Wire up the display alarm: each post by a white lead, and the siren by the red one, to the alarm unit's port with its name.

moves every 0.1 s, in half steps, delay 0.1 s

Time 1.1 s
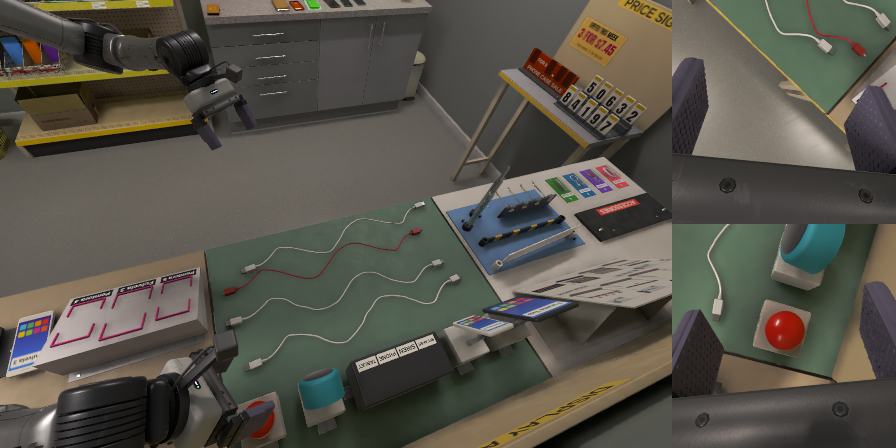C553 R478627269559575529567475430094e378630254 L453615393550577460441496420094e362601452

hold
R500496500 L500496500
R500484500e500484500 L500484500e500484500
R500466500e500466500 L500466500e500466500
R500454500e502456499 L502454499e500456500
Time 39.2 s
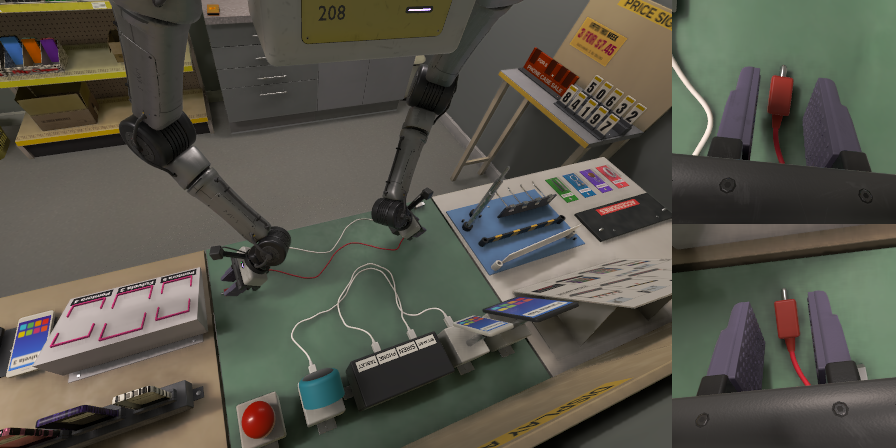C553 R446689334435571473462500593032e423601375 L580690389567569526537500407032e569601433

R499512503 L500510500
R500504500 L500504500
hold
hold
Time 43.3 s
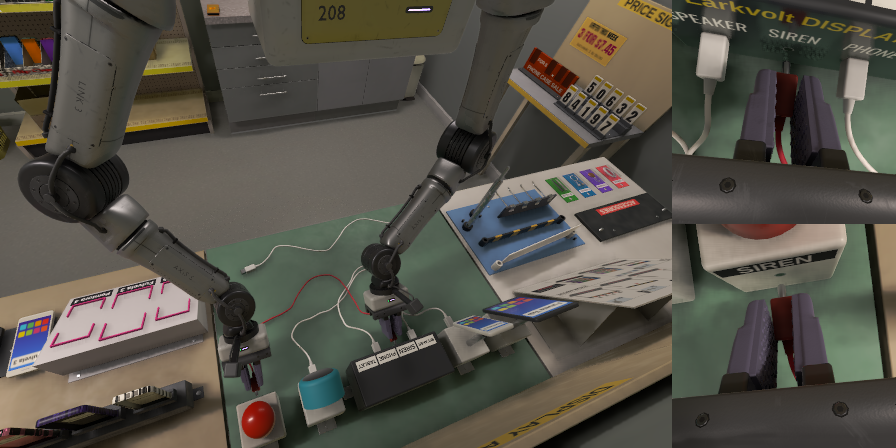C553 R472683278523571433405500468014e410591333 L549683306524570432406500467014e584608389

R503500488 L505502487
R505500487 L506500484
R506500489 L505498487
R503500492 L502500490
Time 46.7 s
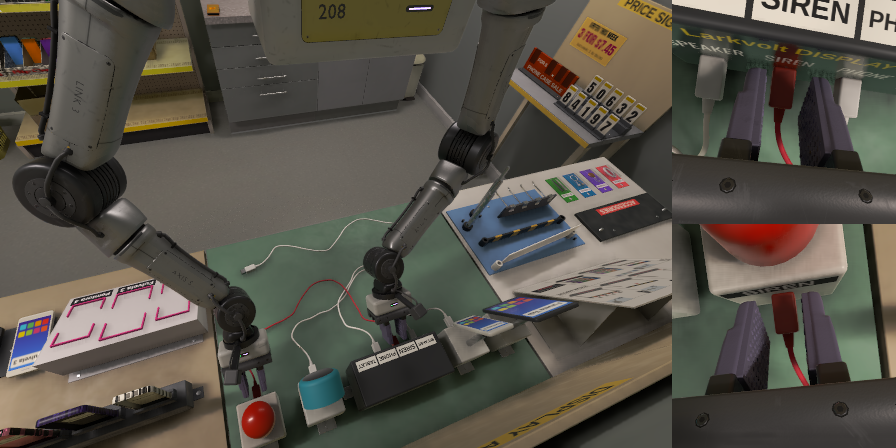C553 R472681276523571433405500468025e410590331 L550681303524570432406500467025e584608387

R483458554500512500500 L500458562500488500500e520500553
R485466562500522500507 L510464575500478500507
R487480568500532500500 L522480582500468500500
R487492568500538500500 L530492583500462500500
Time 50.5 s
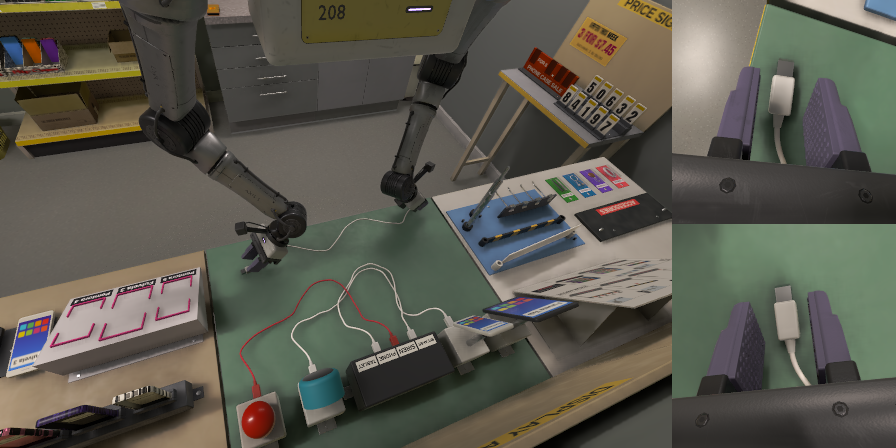C553 R457689352437570466452500588032e429601384 L586690416563571531544500410032e576592448

R500510500 L500512500
R500504500
hold
hold
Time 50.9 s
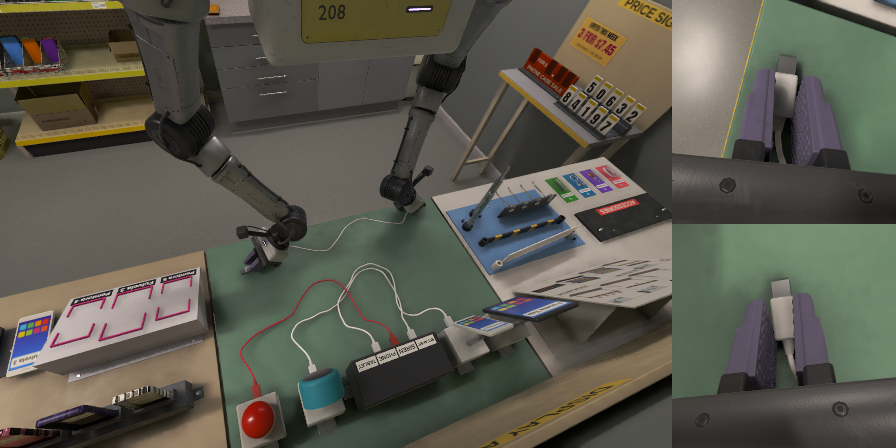C553 R457692351437570465452500588015e431602383 L587693416563571531544500410015e575594446

hold
R500494500 L498494501
R500486500 L500486500
R503468497500498500500 L503468497500504500500
R511450491500492500500 L505450487500508500500
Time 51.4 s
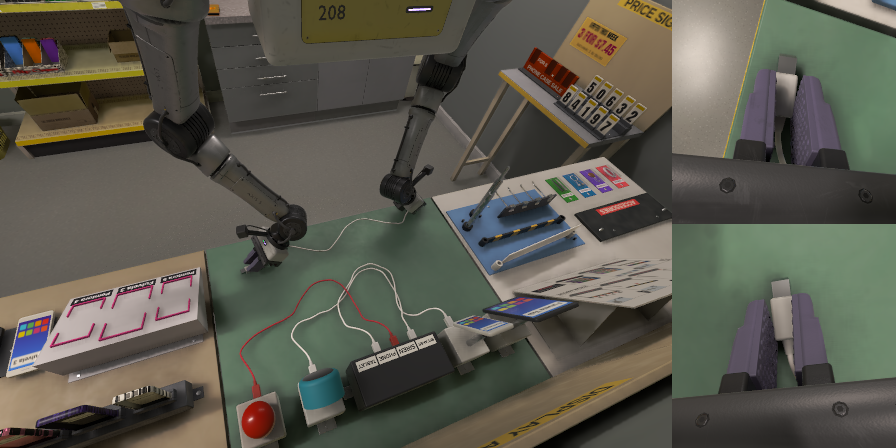C553 R457691351437570466452500588014e429601383 L586691416563571531544500410014e575593447

R529440478500482500500e473492490 L513440470500516500500
R545442464500472500500 L518444452499528498500e543486511
R557460452500466500500 L525460440499536498500
R563480451501462502500 L527480435502538499500
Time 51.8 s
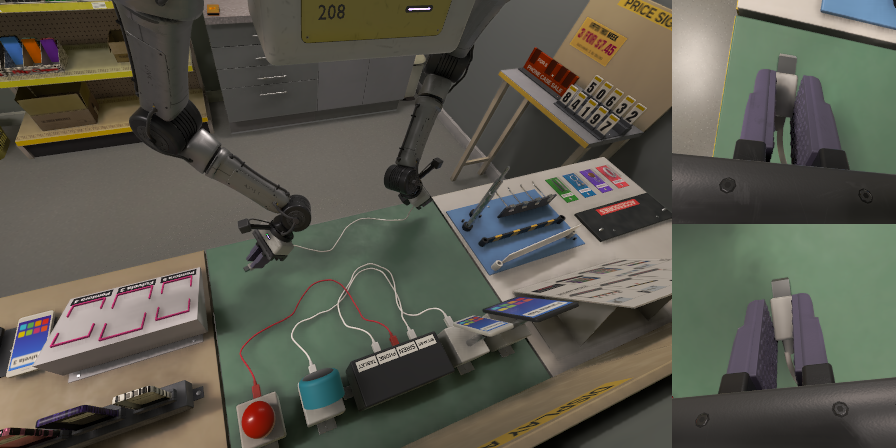C553 R463679347443570458441500581014e424600382 L589679410566572523533500406014e582589452

R565492450498460501500 L526492433500538500500
R565496450498462501500 L525498429498538501500
R566500452500462500500 L522500433500540500500
R566500452500460500500 L525500434500540500500
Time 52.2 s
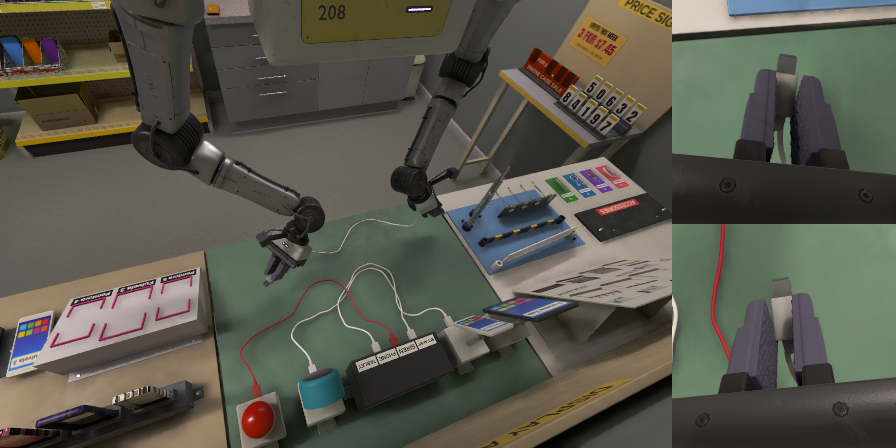C553 R476676336456570443421500561014e427603374 L594677395570571503504500400014e591590448

R563500451500460500500 L525500434500538500500
R564500453501462497500 L523500435500538500500
R566500452501462497500 L521500435500538500500
R567500454500460500500 L521500435498540501500
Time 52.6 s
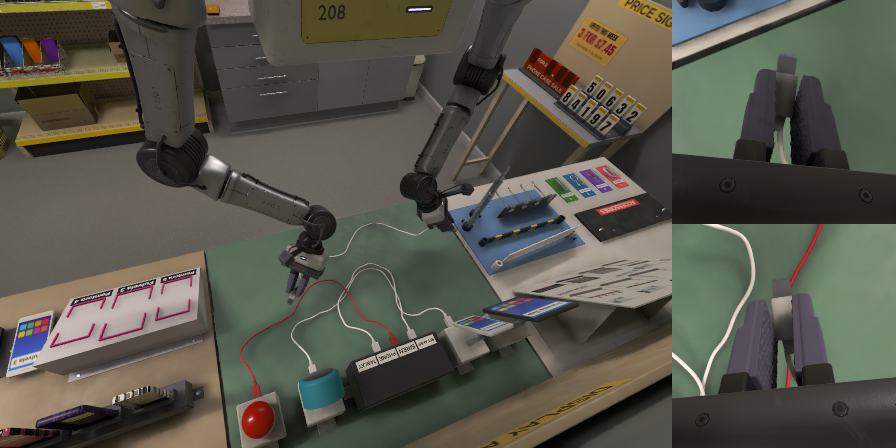C553 R491676326475570433406500535014e431605365 L599677381568571483475500403014e600591442

R567500454500460500500 L522500433498540501500
R565500455500462500500 L522500433500538500500
R565500455500462500500 L520500434500538500500
R565502455500462500500 L521500435500538500500
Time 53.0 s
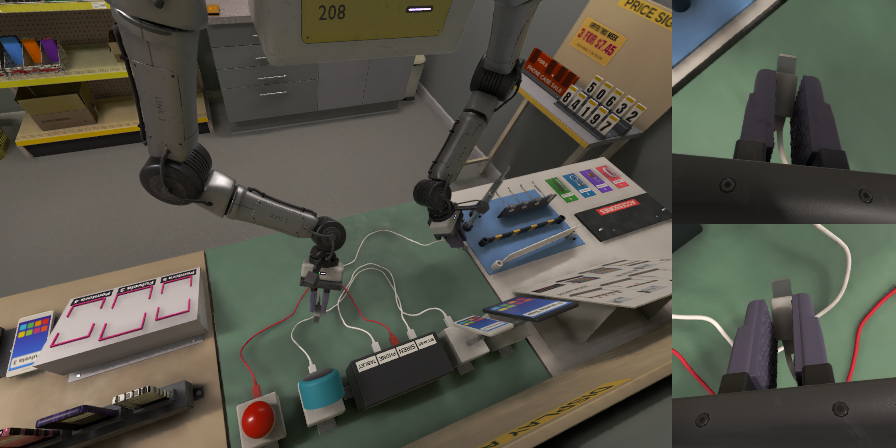C553 R506676315496570428400500506014e436606355 L604677366560571463448500415014e609590435

R565508455500462500500 L521500435501540502500
R563512456502462499500 L519500436501540502500
R554520460501470497500 L519500436500538500500
R539526465499480498500 L519502436500538500500
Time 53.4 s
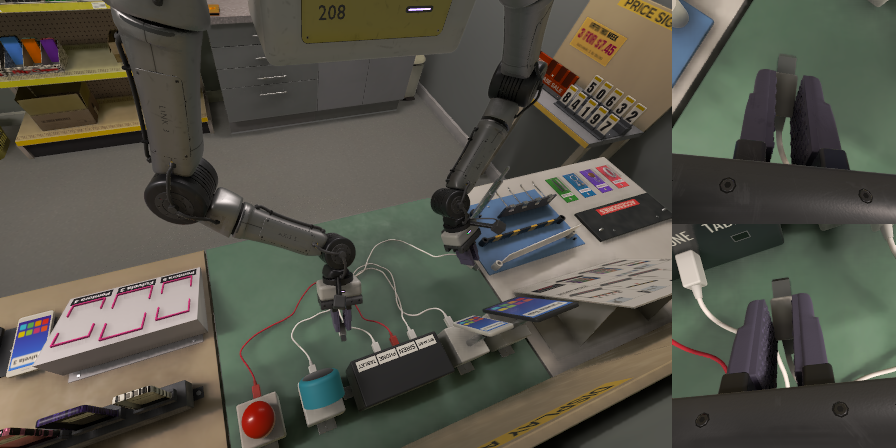C553 R522679304518570431403500474014e443606342 L609677350544571446422500437014e620588425

R521522475500488500500 L520508438500538500500
R511516482 L518514439498536501500
R503510488 L514520445501530502500
R503504492 L512524455501522502500
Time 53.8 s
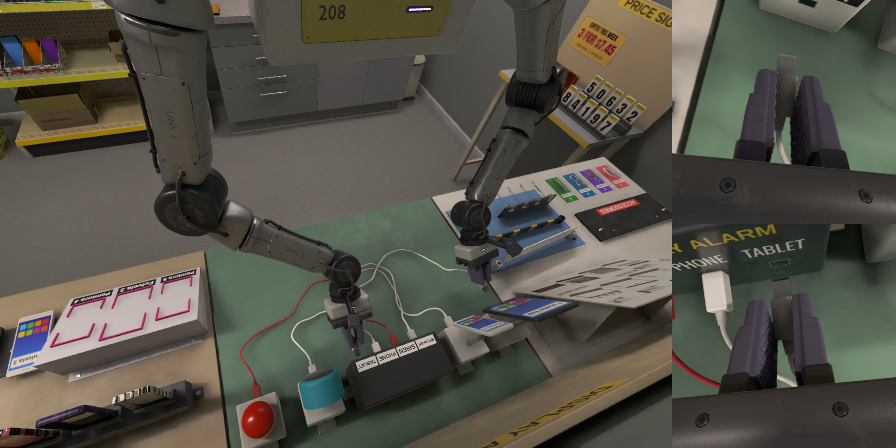C553 R526683299524570432406500467014e447606339 L613679338530571436409500458014e625588419

R501500497 L509522467
L506516480500504500500
L504508489
L503504492
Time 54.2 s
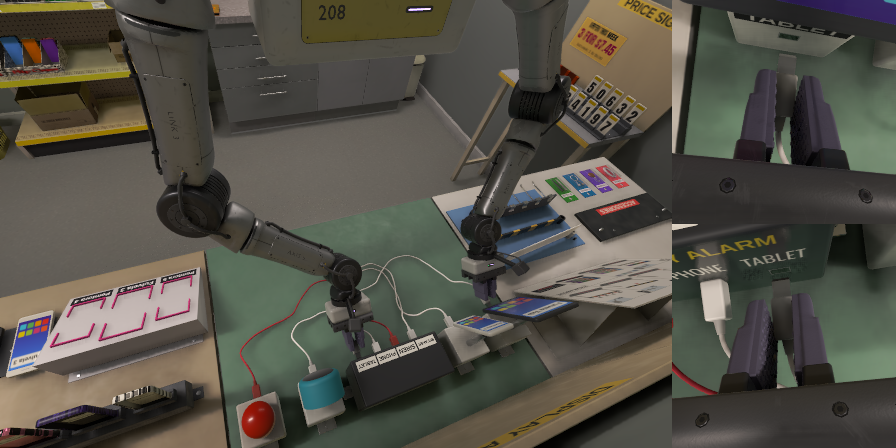C553 R526683298523570432405500467014e448606338 L615683330522571434405500468014e625590412

L501502497
hold
hold
hold
